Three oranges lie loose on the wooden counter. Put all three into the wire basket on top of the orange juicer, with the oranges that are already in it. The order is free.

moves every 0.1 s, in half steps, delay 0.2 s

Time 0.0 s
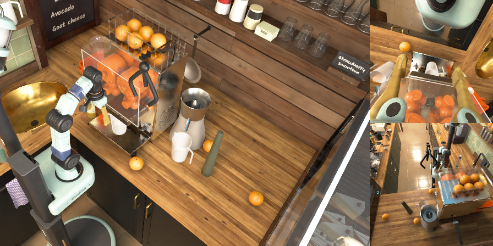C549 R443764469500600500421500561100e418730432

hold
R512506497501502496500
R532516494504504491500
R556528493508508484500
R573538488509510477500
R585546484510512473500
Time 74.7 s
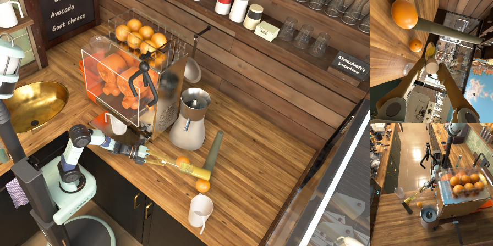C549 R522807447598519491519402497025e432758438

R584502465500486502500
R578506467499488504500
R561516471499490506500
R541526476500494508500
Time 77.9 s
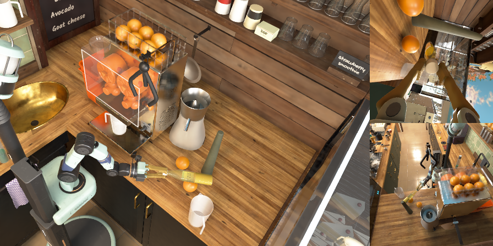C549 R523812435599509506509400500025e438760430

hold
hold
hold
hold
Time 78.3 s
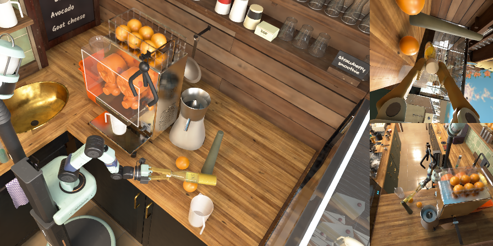C549 R526814435600505506505400500025e447765431

R502498500
hold
R500498500
hold
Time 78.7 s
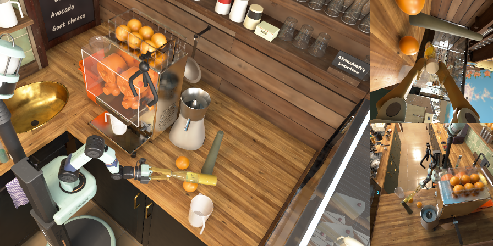C549 R526815435600505506505400500025e447765431

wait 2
R498496500
R498490500e500492500
R500482500e500484500
R500472500e502474500
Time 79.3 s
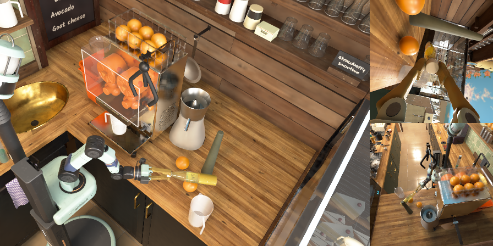C549 R526815435600505506505400500025e447765431

R500466500e504468499
R500458500e500460500
R500452500e496456499
R498448500e494456499
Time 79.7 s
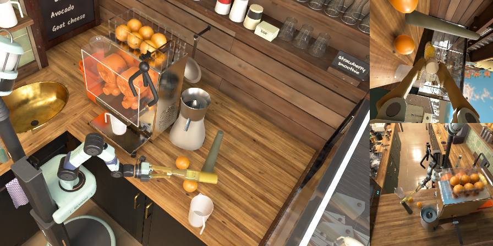C549 R526810435600505506505400500025e446760431

R498456499e500458498
R500460498e504462499
R500460500e502462500
R500460500e502462500
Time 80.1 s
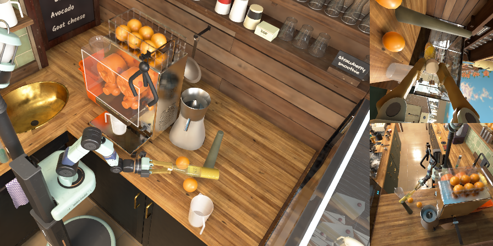C549 R526800435600505506505400500025e445751431

R500458500e500460500
R500458500e502462500
R498458500e502462500
R498460500e504462499
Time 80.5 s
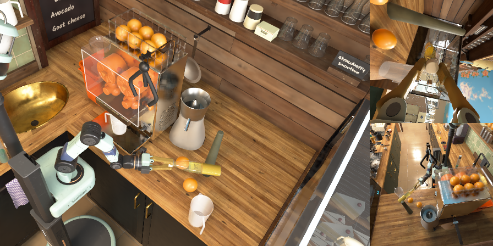C549 R526792435600505506505400500025e445743431

R500460500e504462499
R500460500e502462500
R500462500e504464499
R498462500e504462499
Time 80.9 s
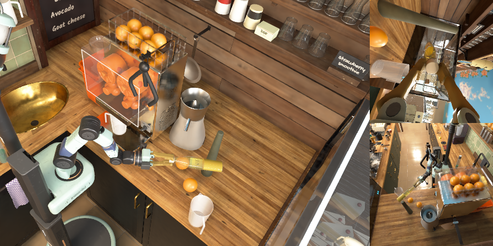C549 R526784435600505506505400500025e445735431

R498460500e504462499
R500458498e502460500
R500458498e502460500
R500458500e502460500
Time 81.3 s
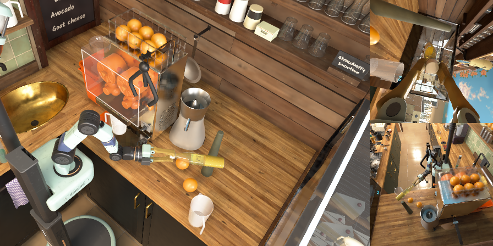C549 R526776436600505506505400500025e445727431

R498462500e504462501
R498462500e504462499
R500462500e504462499
R500458500e500460500
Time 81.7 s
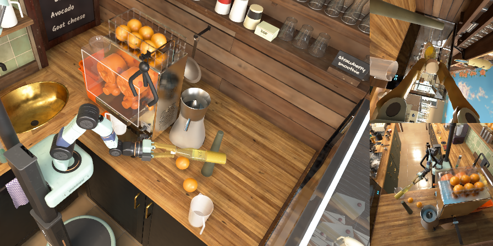C549 R526767435600505506505400500025e445719431

R500458500e500460500
R498460500e502462500
R498462500e504464499
R500462498e504462499
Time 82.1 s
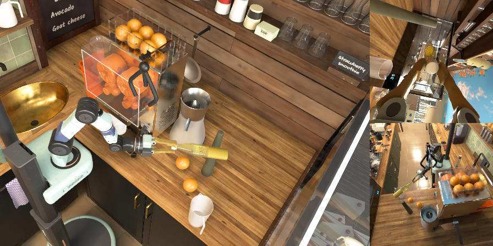C549 R526759435600505506505400500025e445710431

R500460498e504462499
R500458500e502460500
R498458500e502460500
R498458500e502460500
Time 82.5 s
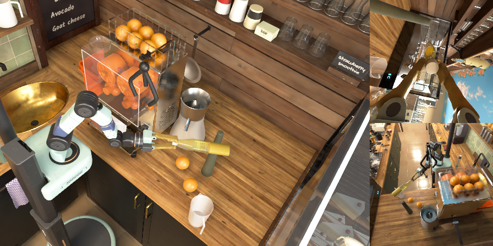C549 R526752435600505506505400500025e445703431

R500460500e502462500
R500462500e504464499
R500466500e506464501
R498472500e512468499
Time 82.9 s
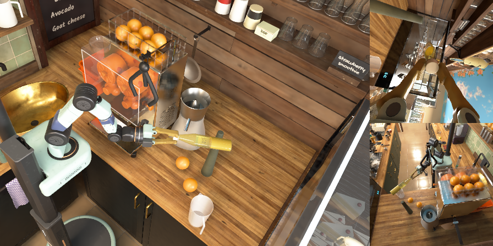C549 R526743435600505506505400500025e445694431

R498480500e510476500
R500490498e508486498
R500494498
hold
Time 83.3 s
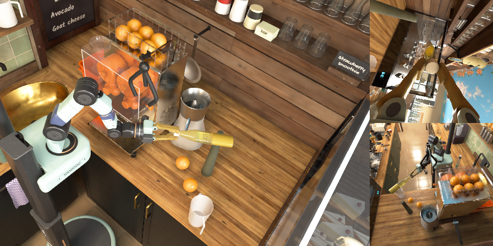C549 R526738436600505506505400500025e446688431

hold
hold
R496508499501498504500
R489522498499496513500
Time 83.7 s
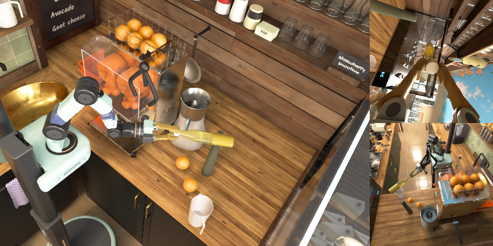C549 R526738435600505506505400500025e447688431

R483534498499496521500
R480540503498496525500
R477542508497496530500
R472542513495494532500
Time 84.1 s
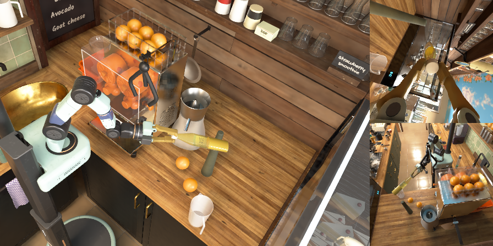C549 R524744435598518509518402500025e445687430

R467540518496494534500
R464536523495494532500
R457532527495492532500
R451530528495492532500
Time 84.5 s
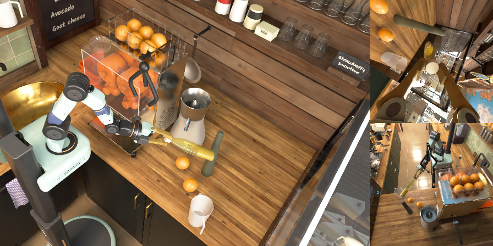C549 R518753438589544511543410505025e440684430

R445528528493490532500
R441524529493490531500
R437522530493490531500
R431520531493488531500
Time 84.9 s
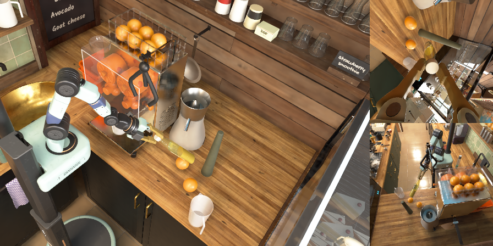C549 R507760444574566514565425512025e433681431

R428516532493486529500
R424512533491486529500
R418510536491484529500
R413508540490482527500
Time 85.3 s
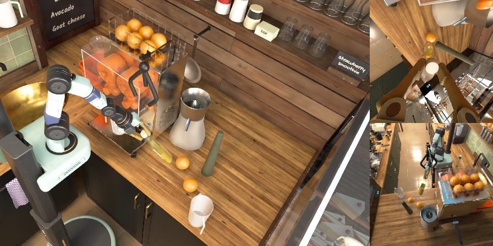C549 R492764450555582515579443522025e426680432

R408508545490478527500
R405508548492476527500
R402506553494476524500
R401504557493474522500
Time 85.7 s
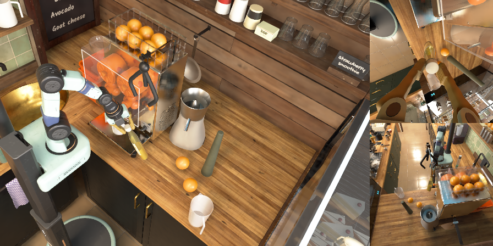C549 R474766458534593513585464538025e420679431

R404502562494472518500
R407500566496472515500
R407498568497472513500
R410498569498472511500
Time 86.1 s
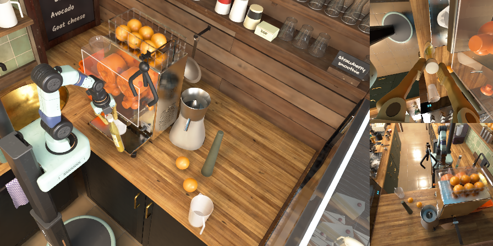C549 R454767470518598511581479555025e418679431

R412498571502474508500
R412498571501474506500
R412498569501474504500
R412498571501474504500
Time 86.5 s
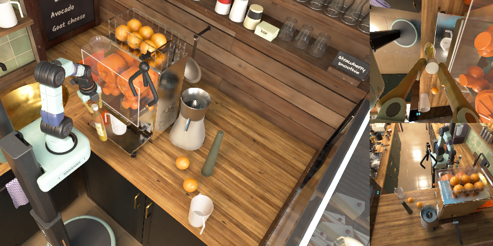C549 R435766484510599511570485570025e419679436

R412498571503476503500
R413500573505476503500
R418502578504474501500
R423502580504474501500
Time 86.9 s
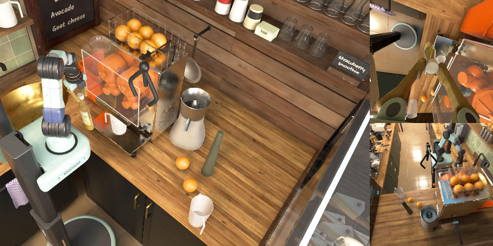C549 R417766499507599512557486581025e416681446

R432506584506474501500
R443514586506472501500
R460528582502472501500
R475540574499472502500
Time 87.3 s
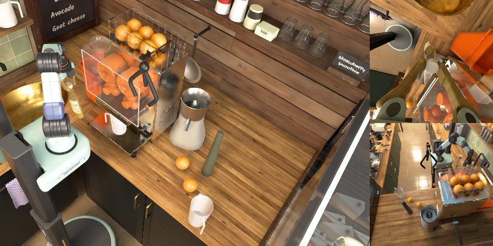C549 R402767515505599514541485590025e410688459

R490550554495472503500
R500554533491474504500
R504548516491480504500
R503536503494486501500
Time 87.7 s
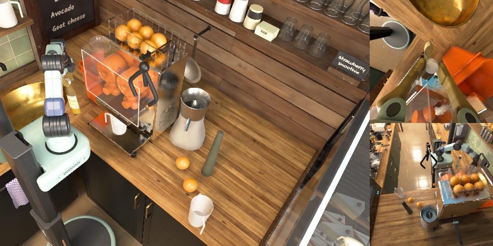C549 R397777528500599511522489597025e407701473

R502518500498492500500
hold
hold
R501498498
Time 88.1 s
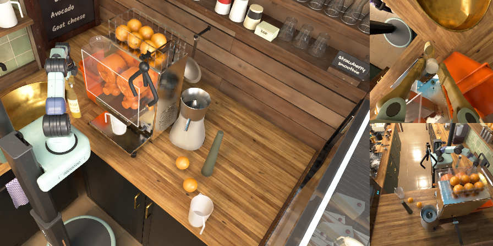C549 R398783530498600506513494599025e408709478

R501502498500500502500
R501508498
R501510498
R501510498
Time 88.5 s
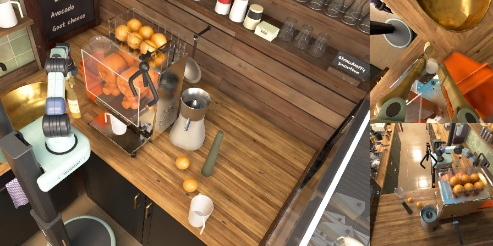C549 R398784530497600507513494599025e408709478

R501508498502502500500
R501508498
R500508498
R500508498
